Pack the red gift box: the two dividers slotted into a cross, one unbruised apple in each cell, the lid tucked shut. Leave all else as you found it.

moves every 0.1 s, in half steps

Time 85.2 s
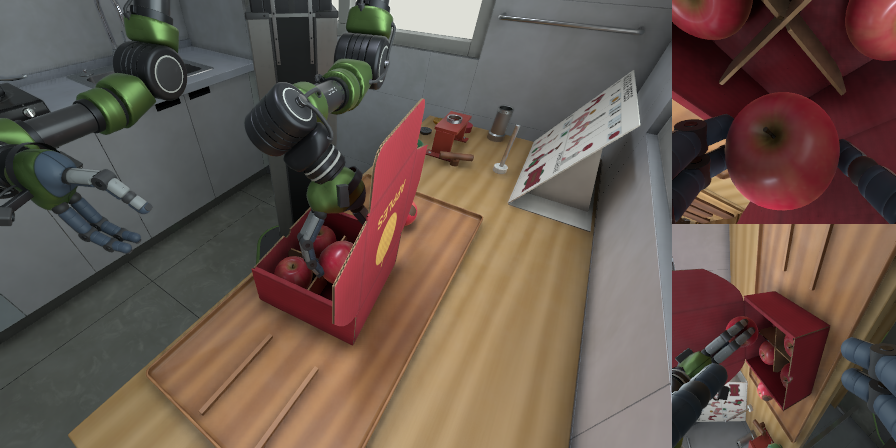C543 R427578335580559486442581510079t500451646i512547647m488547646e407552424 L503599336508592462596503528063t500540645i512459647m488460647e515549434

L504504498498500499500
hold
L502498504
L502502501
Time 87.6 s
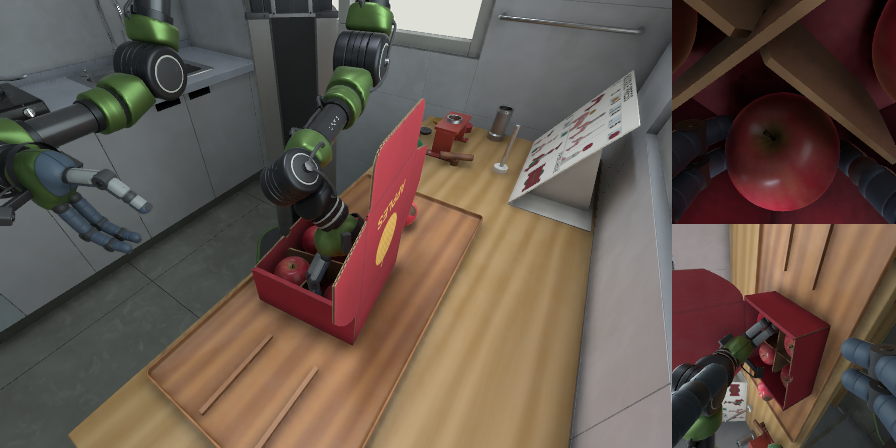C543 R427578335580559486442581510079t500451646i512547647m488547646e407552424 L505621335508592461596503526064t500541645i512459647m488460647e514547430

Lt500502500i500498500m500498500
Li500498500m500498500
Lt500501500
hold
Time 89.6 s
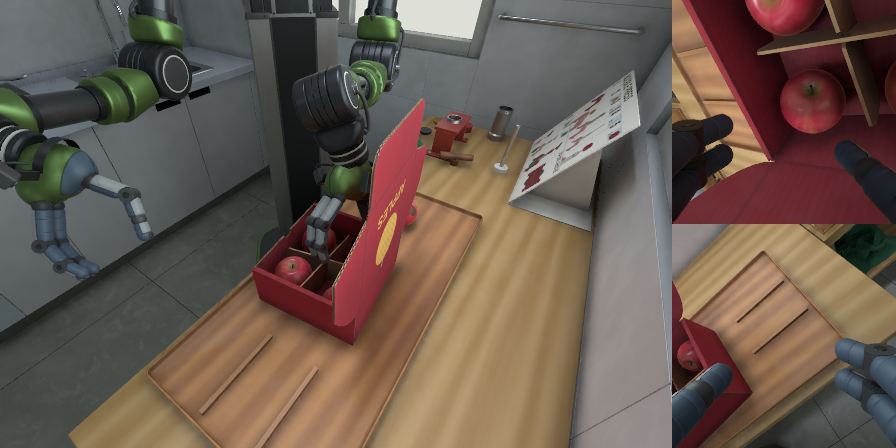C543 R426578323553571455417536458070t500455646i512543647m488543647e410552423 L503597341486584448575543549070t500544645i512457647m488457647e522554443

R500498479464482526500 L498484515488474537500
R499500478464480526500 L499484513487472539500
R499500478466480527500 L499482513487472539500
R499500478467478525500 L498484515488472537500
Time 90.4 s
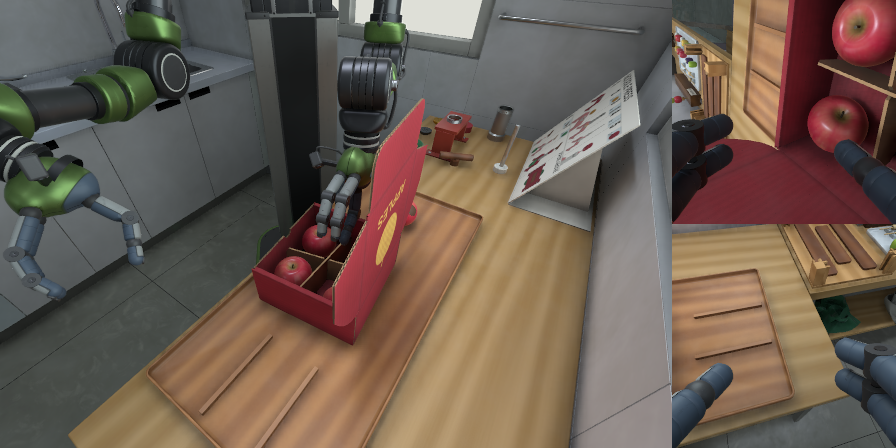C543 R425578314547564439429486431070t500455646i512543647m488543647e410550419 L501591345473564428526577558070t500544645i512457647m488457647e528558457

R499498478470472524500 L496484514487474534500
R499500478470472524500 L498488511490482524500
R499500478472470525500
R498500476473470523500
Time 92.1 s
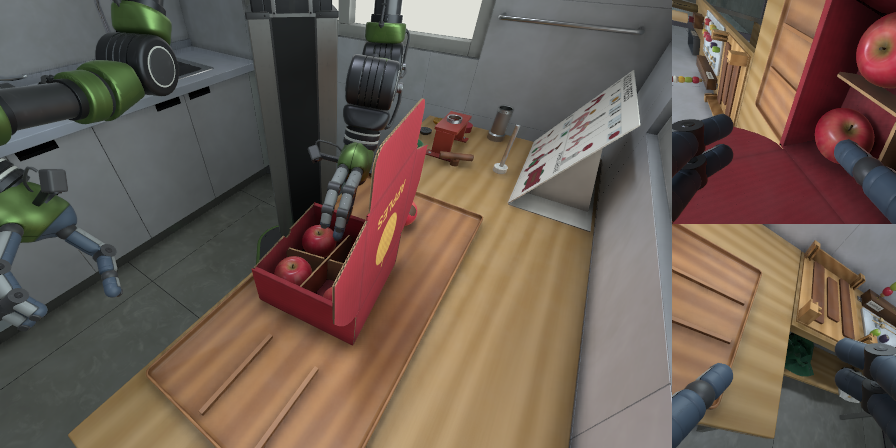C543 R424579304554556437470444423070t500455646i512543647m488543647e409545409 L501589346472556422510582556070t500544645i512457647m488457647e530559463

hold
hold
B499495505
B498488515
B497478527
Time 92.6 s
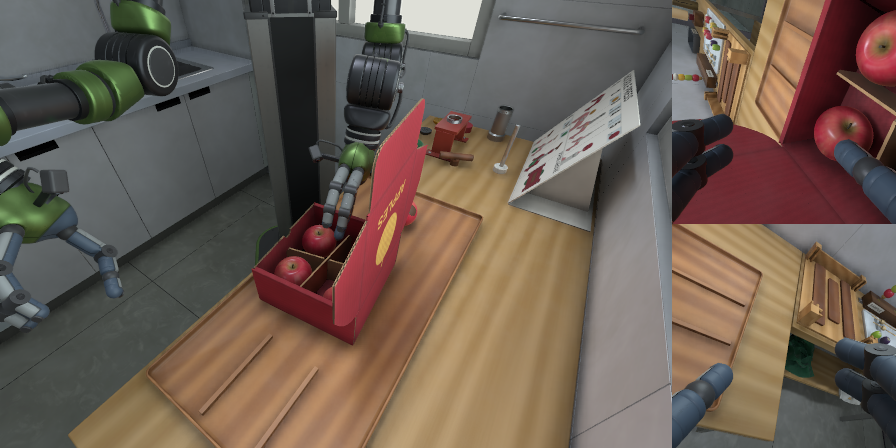C543 R426579304555556438471443423070t500455646i512543647m488543647e409545408 L502589347473556422509582556070t500544645i512457647m488457647e528559464

B496470537
L495498501500500500500 B495461546
B495454555
B495447563
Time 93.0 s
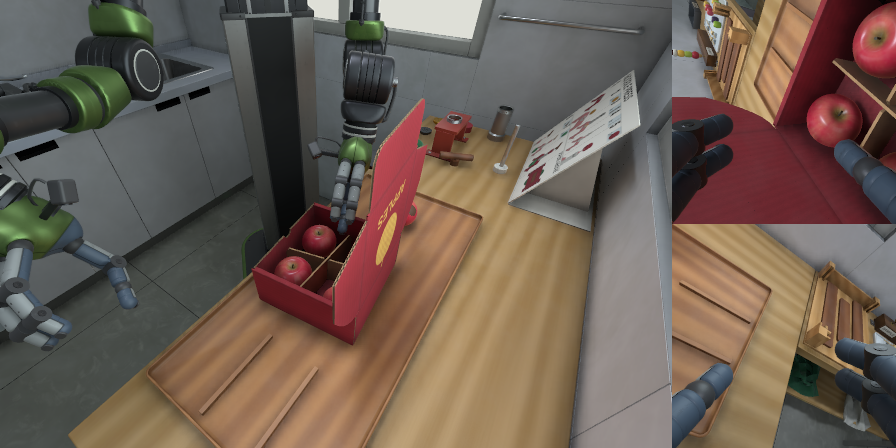C543 R432579299561556444479443420070t500455646i512543647m488543647e404545400 L504589350482556419503582557070t500544645i512457647m488457647e515559471

B494442570
B494438576
B494435580
B495433582
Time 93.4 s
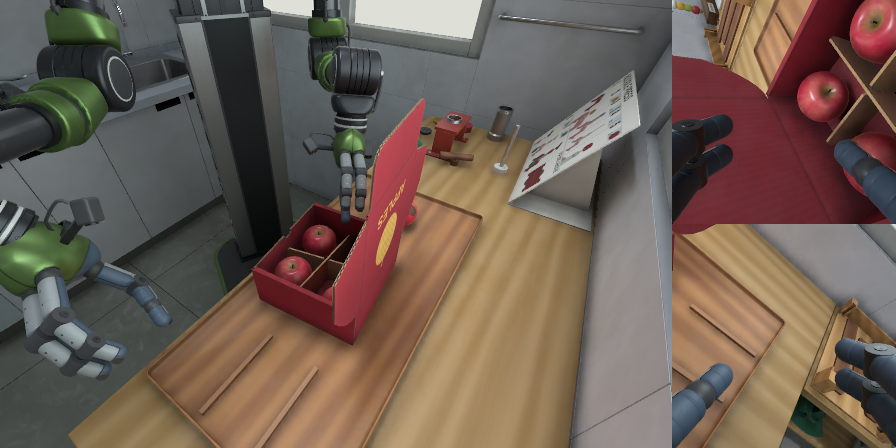C543 R449579292573556460499444418070t500455646i512543647m488543647e399545385 L507589358501556417489582556070t500544645i512457647m488457647e492559478

B495432583
B495433582
B494435580
B494438576
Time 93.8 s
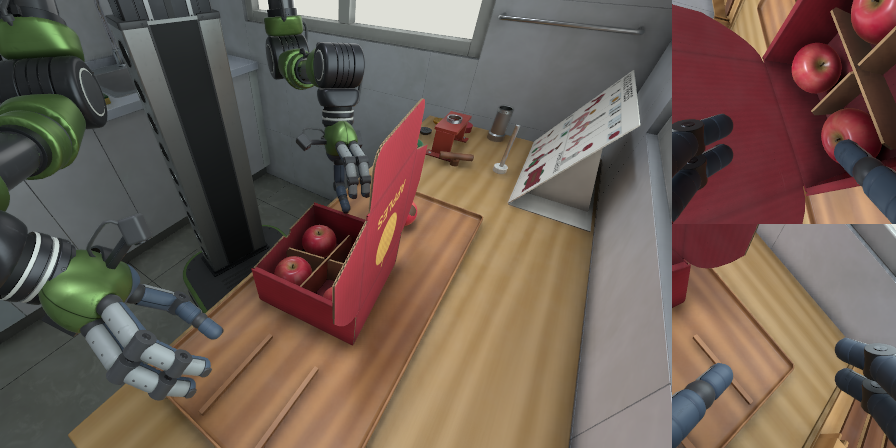C543 R468579289580556479518444419070t500455646i512543647m488543647e397545368 L508589367521556420477582552070t500544645i512457647m488457647e466559480

B494442571
B495447564
B495454557
B495461548
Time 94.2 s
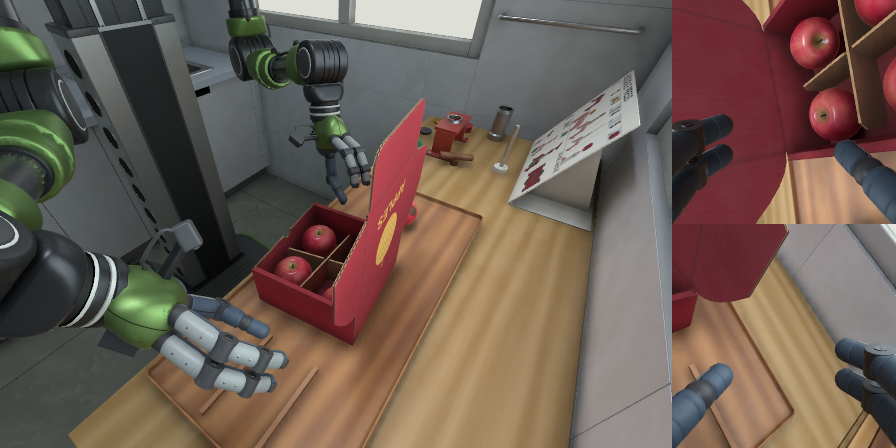C543 R483579289583556494533444424070t500455646i512543647m488543647e398545354 L507589374535556425467582546070t500544645i512457647m488457647e445559477

B496469538
B497477527
B498487517
hold
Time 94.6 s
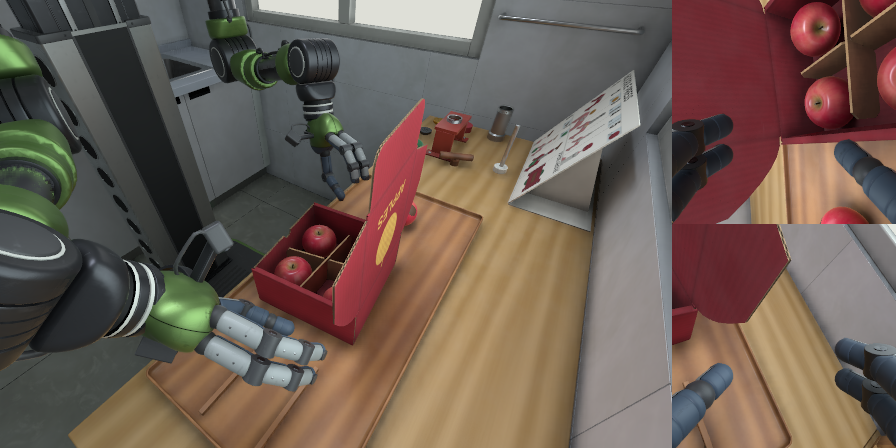C543 R489579291583556501539444427070t500455646i512543647m488543647e400545347 L507589377542556429463582543070t500544645i512457647m488457647e435559474

hold
hold
hold
hold
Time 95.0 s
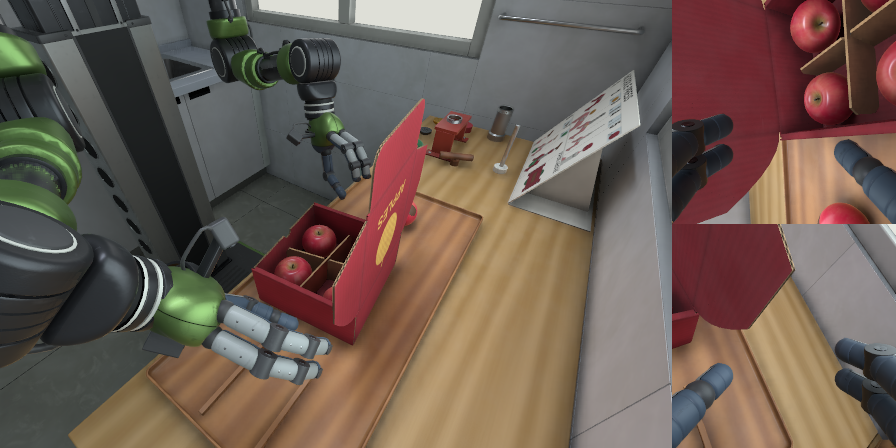C543 R490579292583556502540444428070t500455646i512543647m488543647e400545348 L507589378542556429463582543070t500544645i512457647m488457647e435559474

L495498488512508495500t500498501i500502500m500501500
L495498476524518491500t500489501i500510500m500510500
L496500467533524487500t500488500i500512500m500512500
L496504467535526488500t500488500i500512500m500512500
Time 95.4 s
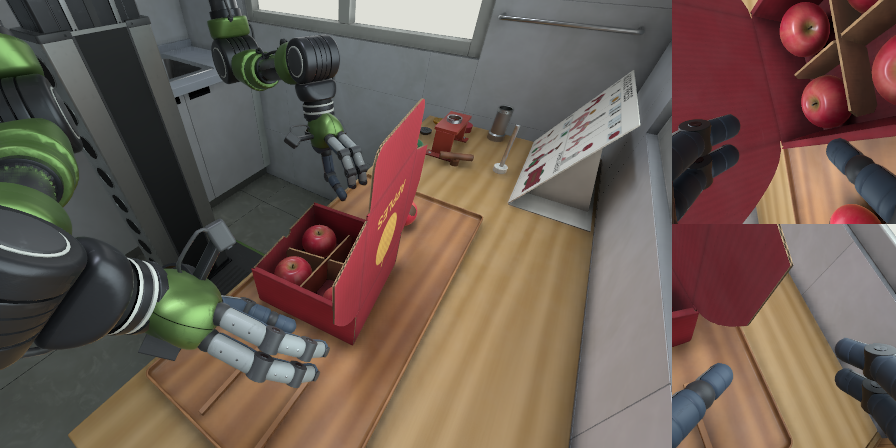C543 R490579291583556502539444427070t500455646i512543647m488543647e400545347 L507589374539562432471578555055t500536646i512464647m488464647e438559469

L494504466537526489500t500487500i500512500m500513500
L494504466537526489500t500488500i500513500m500513500
L492506465538526487500t500487500i500513500m500513500
R498498503 L494510466536526486500t500498499i500502499m500502499
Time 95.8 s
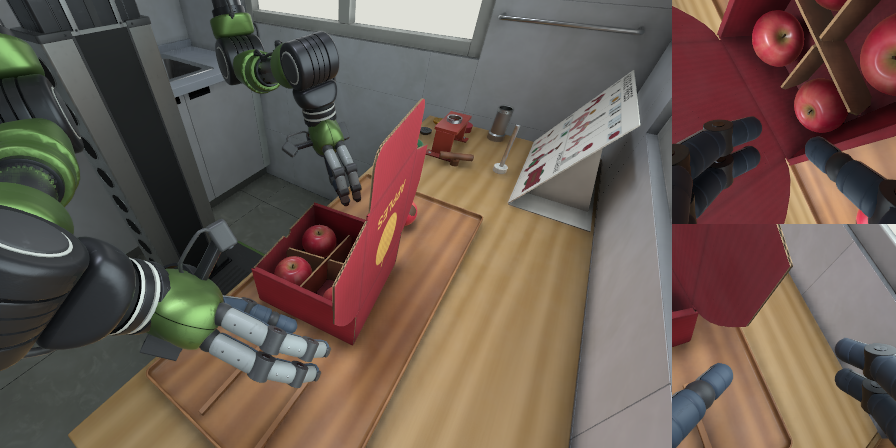C543 R490579291583556502539444427070t500455646i512543647m488543647e400545348 L506591368534574441486566574027t500522646i512478647m488478647e443556459

L492512465536526486500t500494498i500504498m500505498
L494514466535526488500t500499500i500501500m500502500
L495516465535526488500t500494499i500505499m500505499
L495520465536526486500t500493498i500506499m500506499
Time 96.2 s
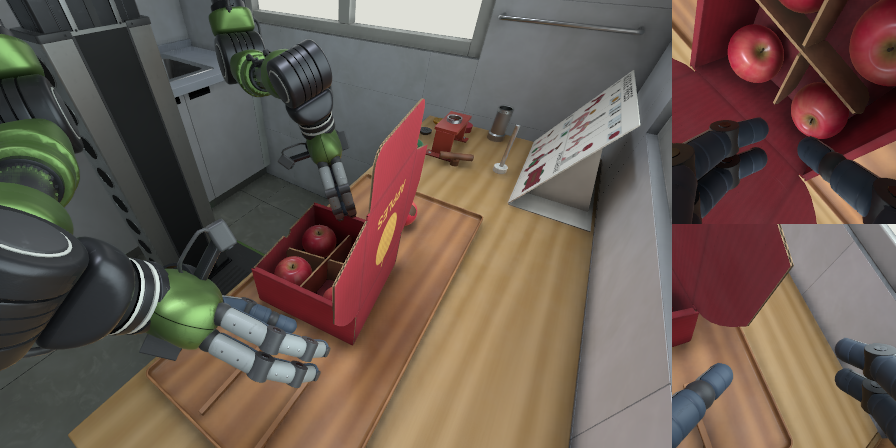C543 R490579291583556502539444427070t500455646i512543647m488543647e400545348 L505594362531583453504548587019t500518645i512481646m488482646e446552448

L492522465536526486500t500498500i500502500m500503500
L492524465536526486500m500501500
L492524465535526488500t500498500i500502500m500502500
L494526466535526488500t500501500i500499500m500499500
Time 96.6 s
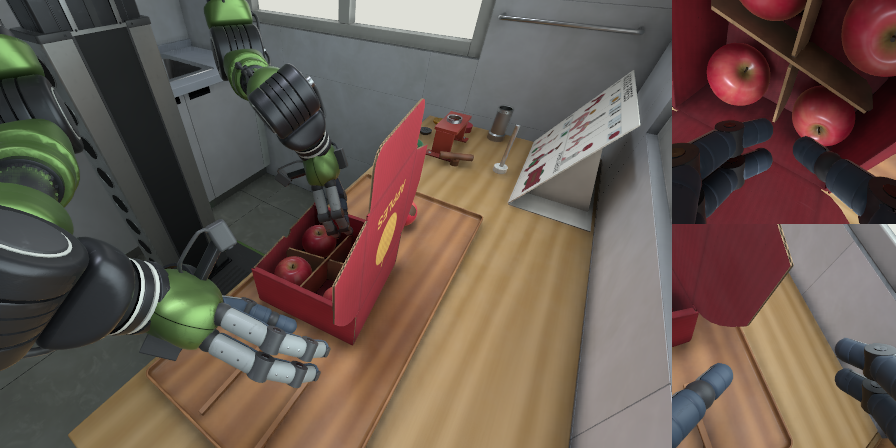C543 R490579291583556502539444427070t500455646i512543647m488543647e400545348 L504598355532589467522527594013t500515645i512484646m488485646e448546437

L494530466535526488500t500497499i500502499m500503499
L493534468533524487500t500502501i500500501m500499501
L494542478524516491500t500502501
L496550491
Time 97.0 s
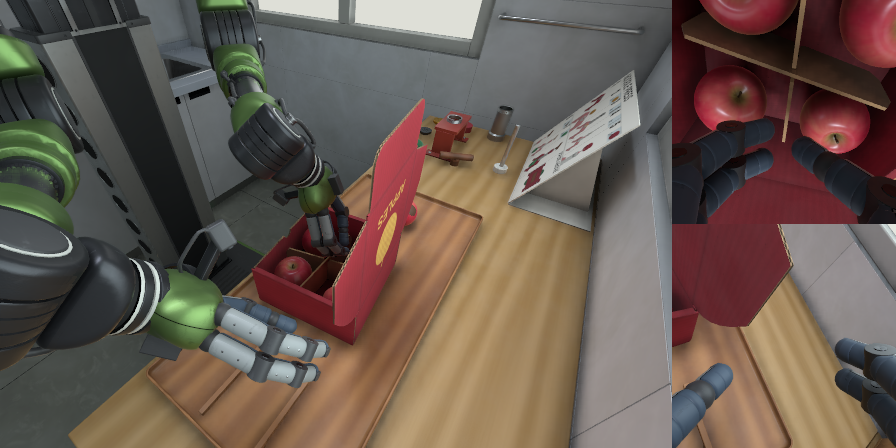C543 R490579291583556502539444427070t500455646i512543647m488543647e400545348 L503604350534592480536506593013t500515645i512485646m488485646e449538425

L497556501
L498556503
L498550503
L501538503
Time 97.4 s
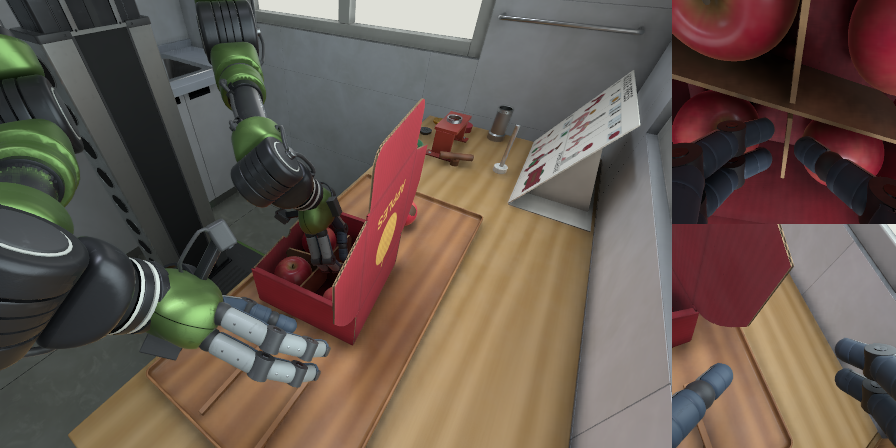C543 R490579291583556502539444427070t500455646i512543647m488543647e400545348 L503613349535592482537505593014t500516645i512485647m488485647e450534421

L501522503
hold
L498500503
Lt500497500i500504500m500505500
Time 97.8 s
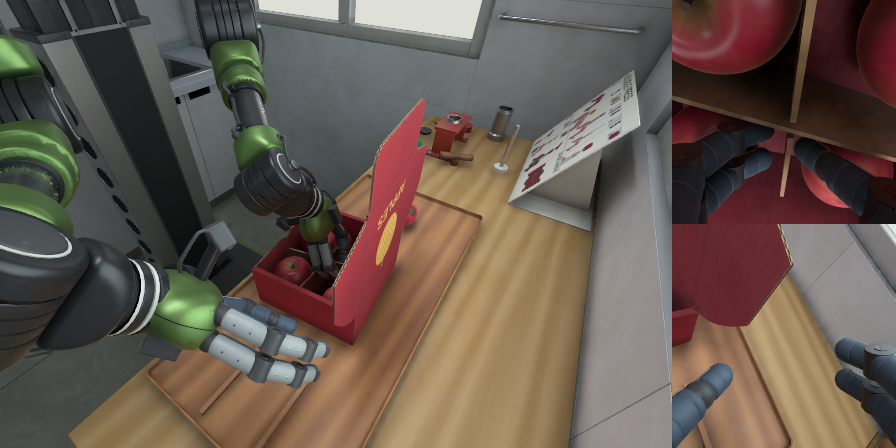C543 R490579291583556502539444427070t500455646i512543647m488543647e400545348 L503618349535592481537505593014t500516645i512485647m488485647e450532419

L497498505500502500500t500496500i500505500
Lt500496500i500505500m500506500
Lt500496500i500505500m500506500
Lt500496500i500505500m500506500
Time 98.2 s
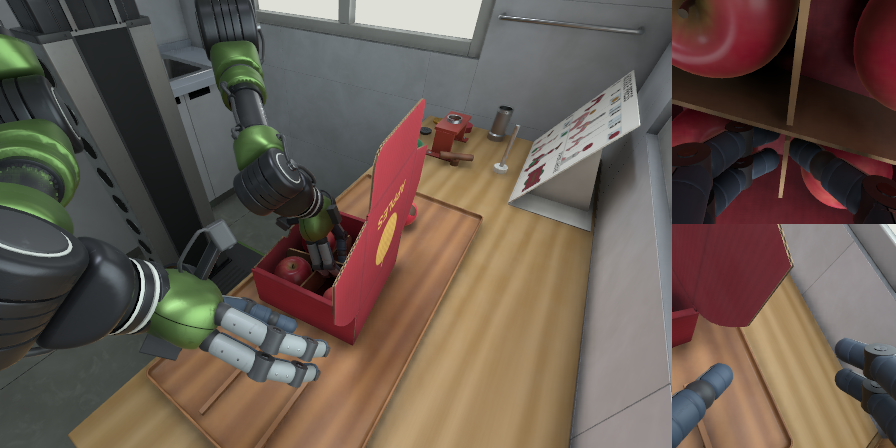C543 R490579291583556502539444427070t500455646i512543647m488543647e400545348 L503618349534592481538505593004t500512645i512490647m488491647e450532419

Lt500496501i500505500m500505500
Lt500499500i500501499m500502499
Lt500497498i500503498m500504498
Lt500493495i500505497m500506496
L502496501500506500500t500491495i500507497m500508496
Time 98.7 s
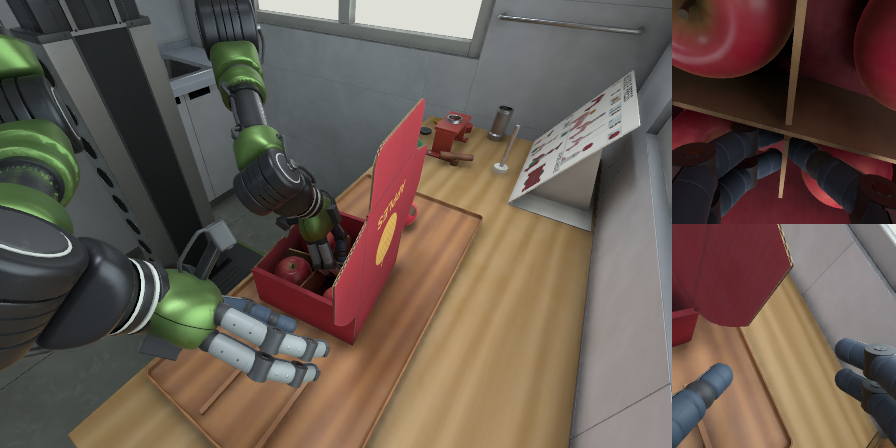C543 R490579291583556502539444427070t500455646i512543647m488543647e400545348 L503618349535592481538505593000t500510645i512493646m488493647e450532419

L503496499500514500500
L504496498500520500500t500492497
L503498499500520500500
L504498498498520499500
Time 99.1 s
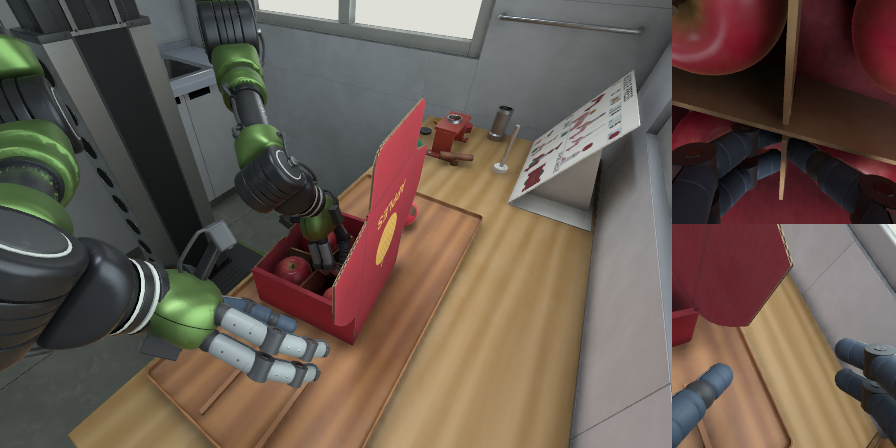C543 R490579291583556502539444427070t500455646i512543647m488543647e400545348 L503617348532592478546505588000t500509644i512493646m488494646e450534421

L503498499498520499500
L503498499
L501498503500508500500
hold
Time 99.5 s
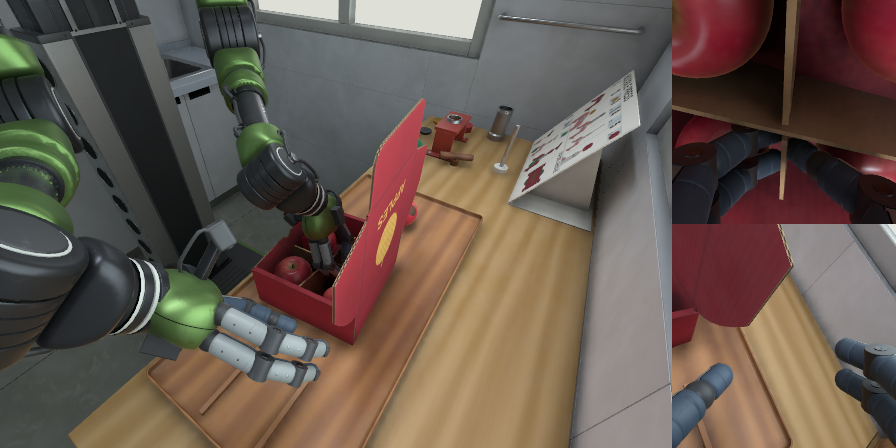C543 R490579291583556502539444427070t500455646i512543647m488543647e400545348 L504618348530592475554505584000t500509644i512493646m488494646e449537424

hold
L499498502
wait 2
L503498502
L506498501
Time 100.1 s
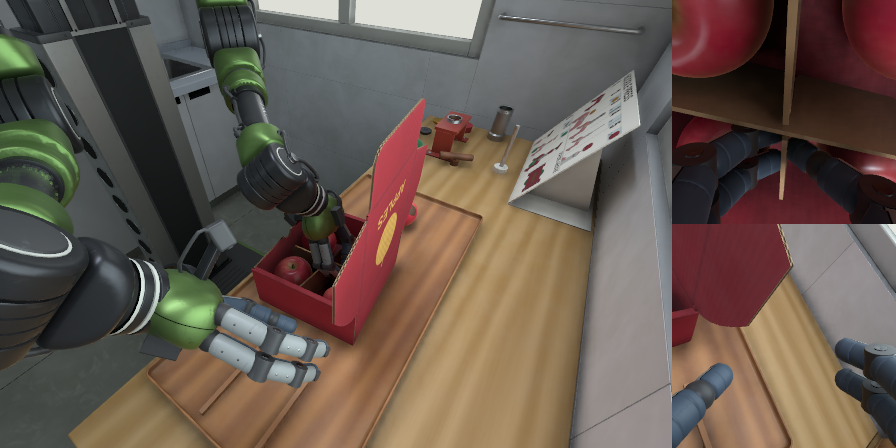C543 R490579291583556502539444427070t500455646i512543647m488543647e400545348 L504618347530592475555505584000t500509644i512493646m488494646e449537424

L511498502
L510498503
hold
hold
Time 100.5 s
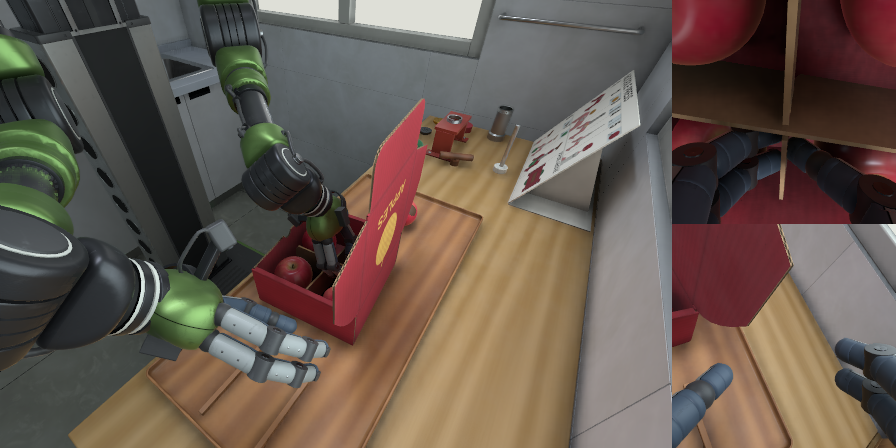C543 R490579291583556502539444427070t500455646i512543647m488543647e400545348 L506618347530592475555505584000t500509644i512493646m488494646e450536423

L497498505500496500500
L494498506500494500500
L492498507500492500500
L492498507500492500500t500494497i500504498m500505498
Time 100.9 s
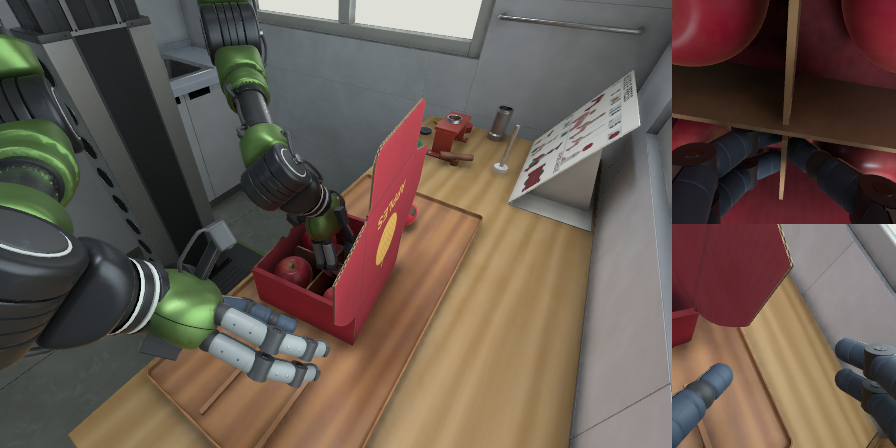C543 R490579291583556502539444427070t500455646i512543647m488543647e400545348 L505618348531592476552505585000t500509644i512493646m488494646e450535423

L494496506t500498499i500501499m500502499
Lt500501500i500499500m500499500
Lt500502500i500498500m500498500
Lt500503500i500497500m500497500
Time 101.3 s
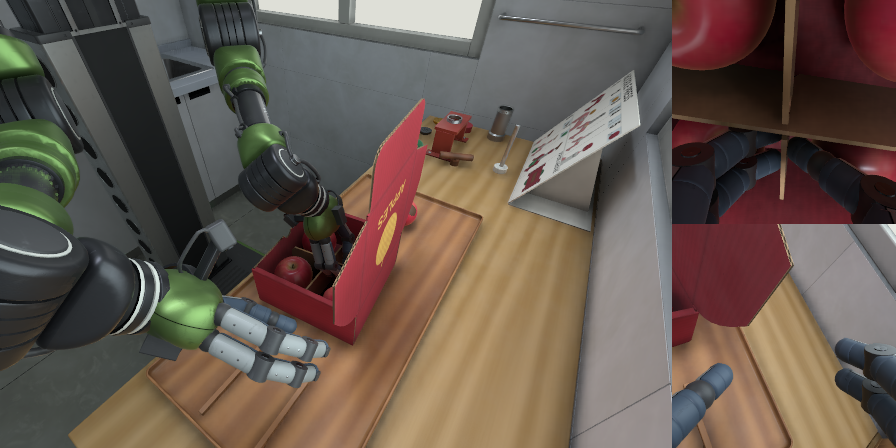C543 R490579291583556502539444427070t500455646i512543647m488543647e400545348 L504617348532592477550505586002t500511645i512492646m488492646e450535422

Lt500503500i500497500m500496500
Li500496500m500495500
L498498503
Lt500501500m500497500
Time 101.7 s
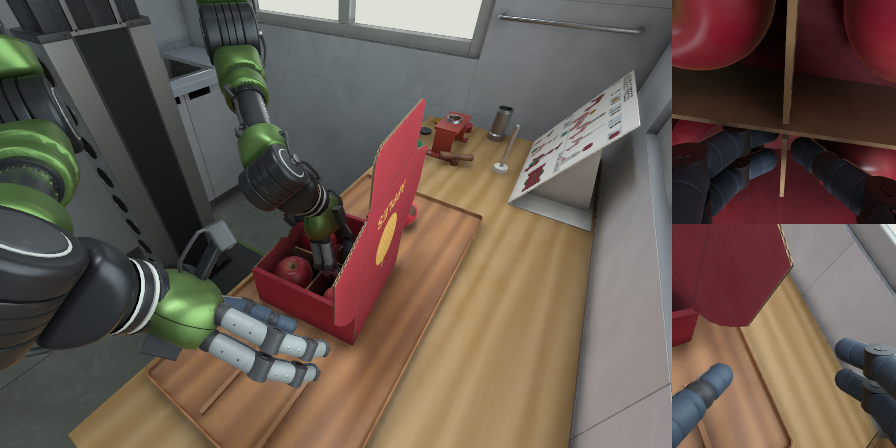C543 R490579291583556502539444427070t500455646i512543647m488543647e400545348 L504617348532592477550505586009t500513645i512488646m488488646e450535422

Li500498500
Lt500501500
Lt500501500
Lt500501500
Lt500501500
Lt500501500
Lt500500501
hold
hold
L500498504
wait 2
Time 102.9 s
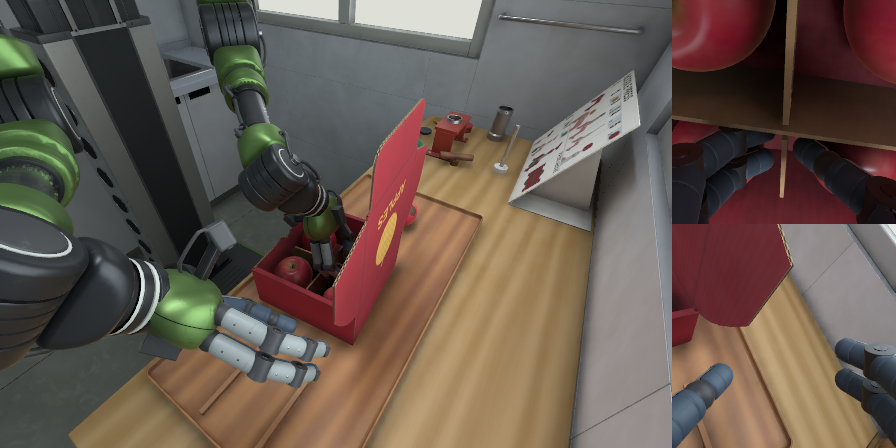C543 R490579291583556502539444427070t500455646i512543647m488543647e400545348 L504618348532592477550505586012t500515646i512486646m488486646e450535423

L500496504
hold
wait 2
R501494503 L500494504
R501482503e502482497 L500484504e502480497
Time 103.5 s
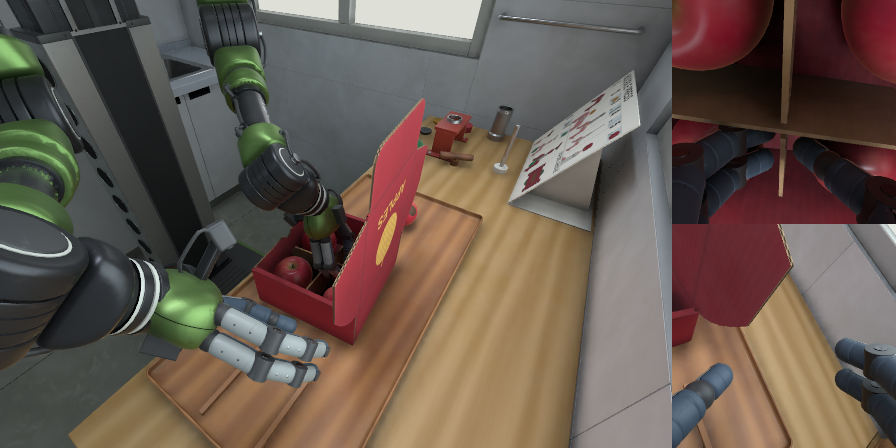C543 R490579291583556502539444427070t500455646i512543647m488543647e400545348 L504617348532592477550505586012t500515646i512486646m488486646e450536423

R500466504e502464497 L500466504e503462495
R498448503e502448497 L499448502e502446497
R498436503e502444497 L498434503e500448500
R498434503e503444495 L498434503e500448500
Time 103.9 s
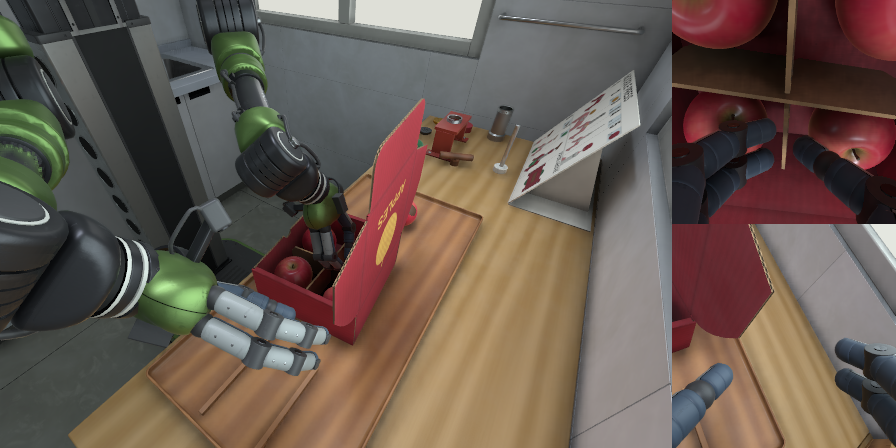C543 R490571291583556502539444427070t500455646i512543647m488543647e400538348 L504610348532592477550505586012t500515646i512486646m488486646e450529423

R498440503e502446497 L498442503e501446498
R500446504e502446497 L501446503e503444495
R501448503e502446497 L501450503e503444495
R501448503e502446497 L501448503e503444495
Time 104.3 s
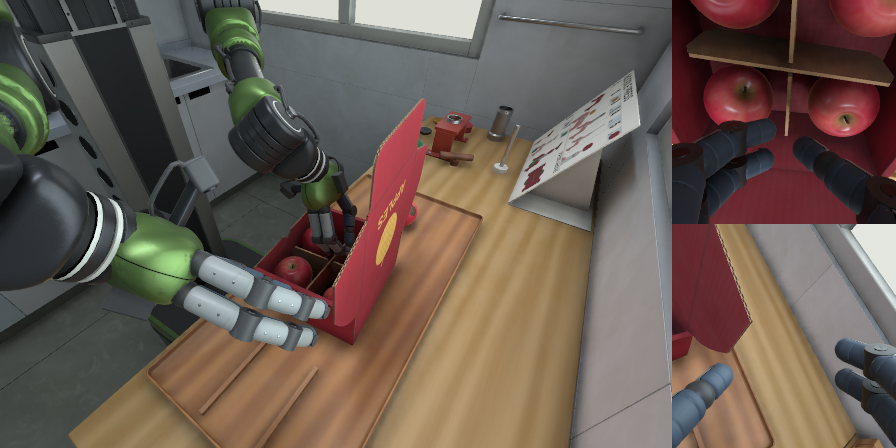C543 R490561291583556502539444427070t500455646i512543647m488543647e400529348 L505600348532592477550505586012t500515646i512486646m488486646e450521424

R499450502e502446497 L498450503e503444495
R498458503e501448498 L498456503e503440490
R498472503e501460498 L498472503e503452490
Le505470491
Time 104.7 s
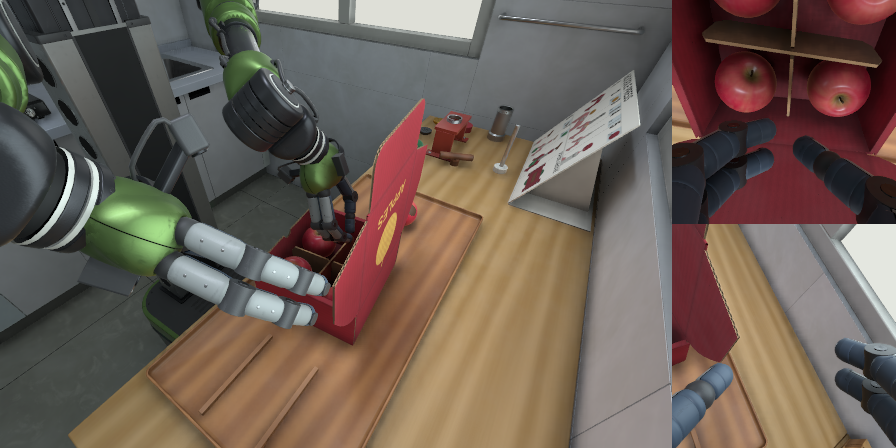C543 R490554291583556502539444427070t500455646i512543647m488543647e400521348 L504592348532592477550505586012t500515646i512486646m488486646e450511423

hold
hold
hold
hold
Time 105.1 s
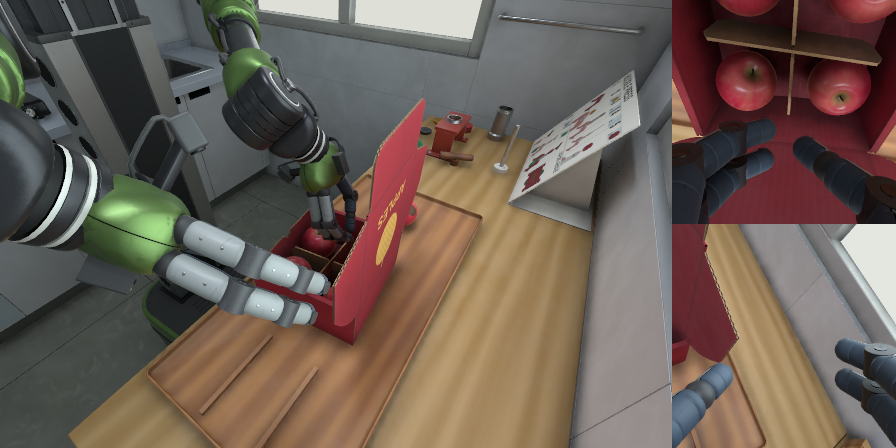C543 R490554291583556502539444427070t500455646i512543647m488543647e400520348 L505592348532592477550505586012t500515646i512486646m488486646e450511423

R492512514489494496500 L512490519488490505500t500502500i500498500m500498500
R489528523476488490500 L526482531476480509500t500510500i500490500m500490500
R492542525466482487500 L538476545469474514500t500518500i500482500m500482500
R505540519464482486500 L540472546466472515500t500525499i500475500m500475500
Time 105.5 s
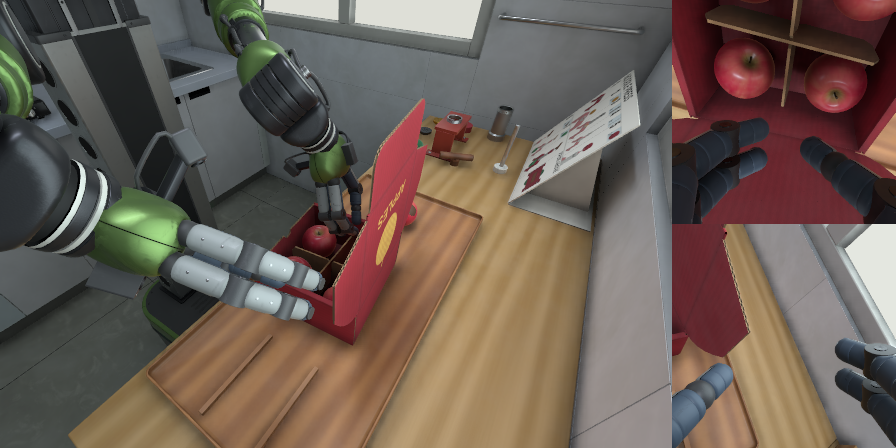C543 R489558293585552501541434436070t500456646i512543647m488543647e397523352 L508590352530591470542516590028t500523646i512478646m488478647e451516431

R521542508464482486500 L538474550466472515500t500521499i500479500m500479500
R535544495466484487500 L534474550466472515500t500513500m500486500
R553546485468484488500 L531474555466472515500
R565542480469486489500 L528472560466472515500
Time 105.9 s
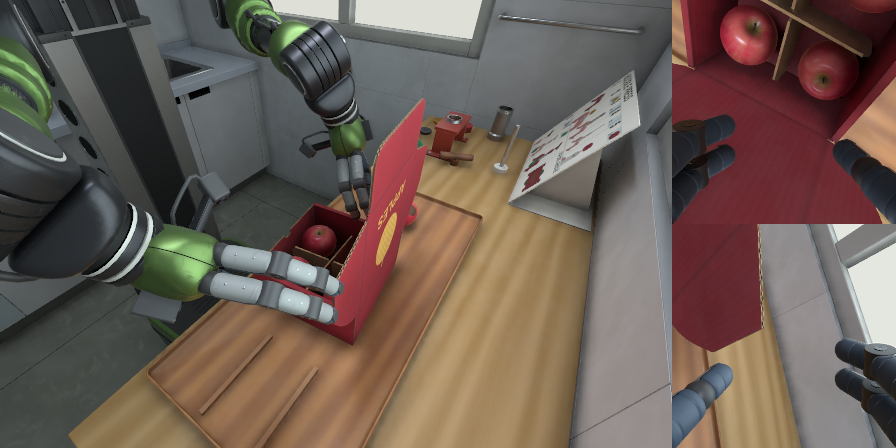C543 R494566293589545500541420456070t500456646i512543647m488543647e398524354 L514586360528586457524538590068t500543646i512458646m488458647e451523443

R578540485479490492500 L524472567466472515500
R577536494 L521472570468472516500
R556522503496500500500 L518470573468472516500
R526510503 L517470575466472515500
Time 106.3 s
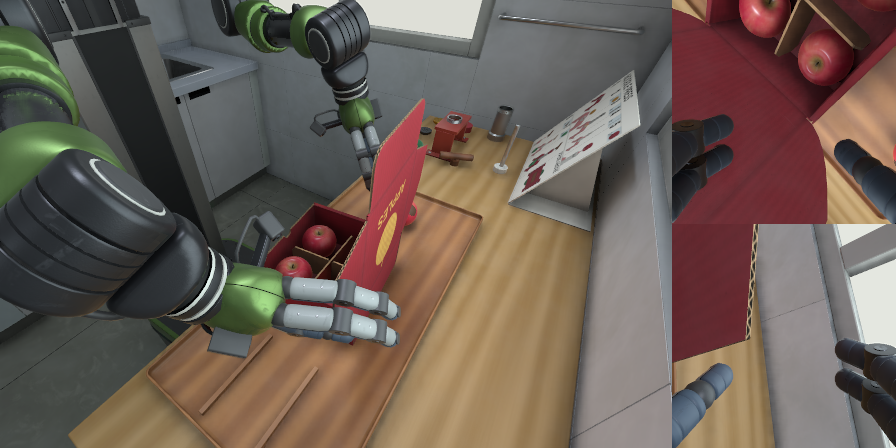C543 R507573291591542500539415466070t500456646i512543647m488543647e406518348 L519581371529578445504556583070t500544646i512458646m488457647e449529456

L514470575467472513500
L514470575467472513500
L516470572467472513500
L521472568466472515500
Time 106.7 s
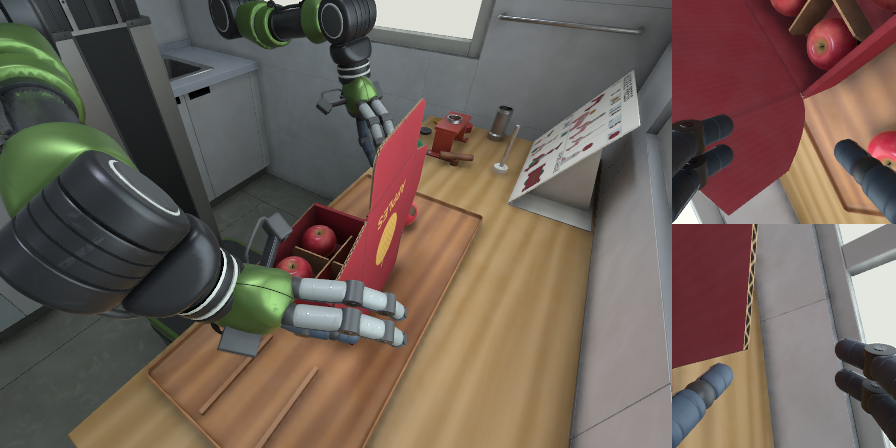C543 R508573291591542499539415466070t500456646i512543647m488543647e407517348 L521576384533569435486571569070t500544646i512458646m488457647e443533468

L528474560466472515500
L533476551466472515500
L543478537466472515500
L552482521468472516500
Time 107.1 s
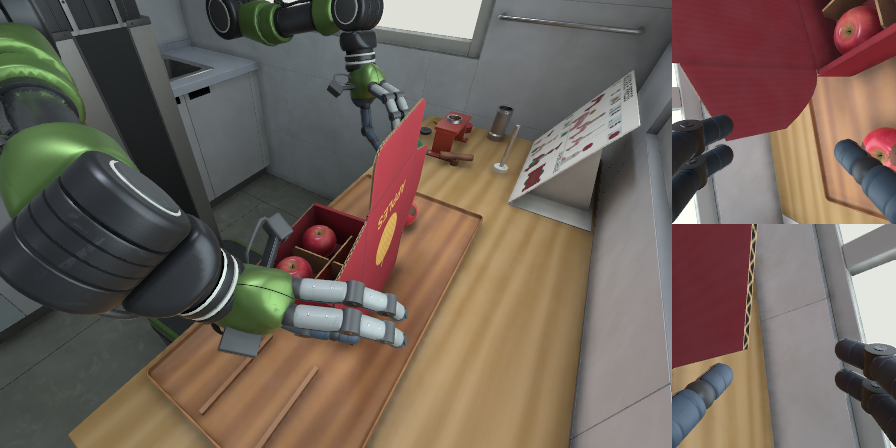C543 R508573291591542499540415466070t500456646i512543647m488543647e407517348 L527571393539558428468581549070t500544646i512458646m488457647e440534474

R499496502 L569486496468472516500
L581492476469472514500
L593498455469474514500
L595504444472476512500
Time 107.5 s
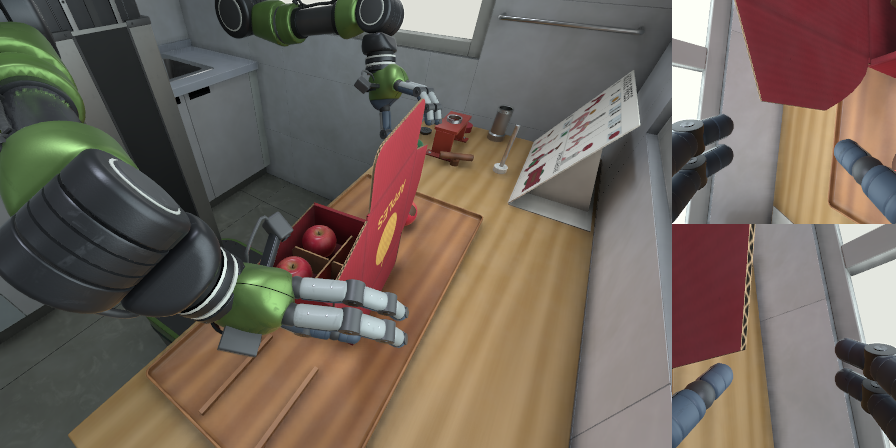C543 R508573291591542499540415466070t500456646i512543647m488543647e407517348 L541569390546548425454585526070t500544646i512458646m488457647e448532471

L585516434479482509500
L567524433488490505500
L538522450
L517510475
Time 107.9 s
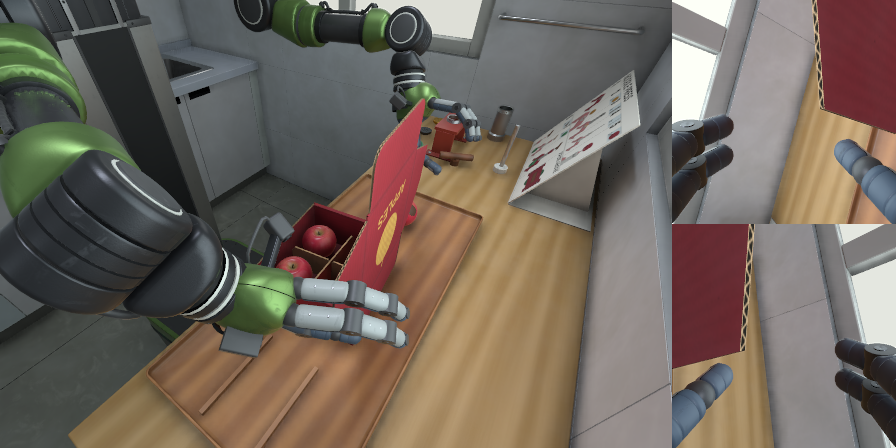C543 R508573291591542499540415466070t500456646i512543647m488543647e407517348 L554573378550542425449585514070t500544646i512458646m488457647e461527463

hold
hold
hold
hold
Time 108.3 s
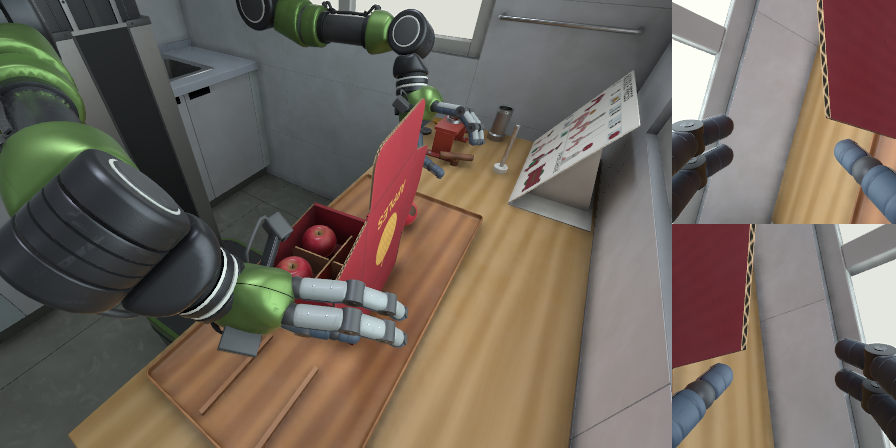C543 R508573291591542499540415466070t500456646i512543647m488543647e407517348 L555573377550542425449585514070t500544646i512458646m488457647e462527462

hold
L498500499
R501498503 L498500499
R501498503
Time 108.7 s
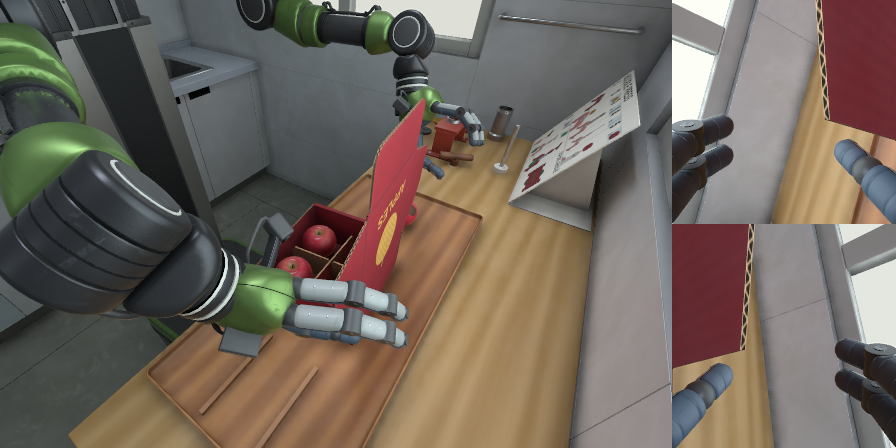C543 R508573291591542499540415466070t500456646i512543647m488543647e407517348 L555574377550542425449585514070t500544646i512458646m488457647e462527462

hold
hold
R497500512 L490498494
R496500523 L481498489
